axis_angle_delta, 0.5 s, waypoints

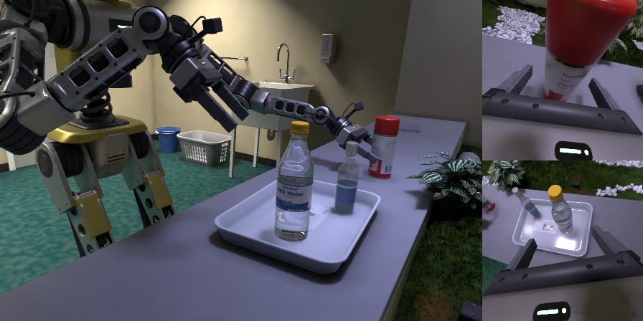R 538 -113 220, 65 30 -69, 42 -91 0, 108. L 672 428 65, 90 -3 -43, -4 -100 0, 110. Camera 890 -602 321, -54 79 -28, 82 58 3

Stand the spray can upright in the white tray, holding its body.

right position: 0.0 0.0 0.0
left position: 1.4 0.0 -0.7; rotation: 0.02 0.01 1.00 0.3; gripper: 4.5
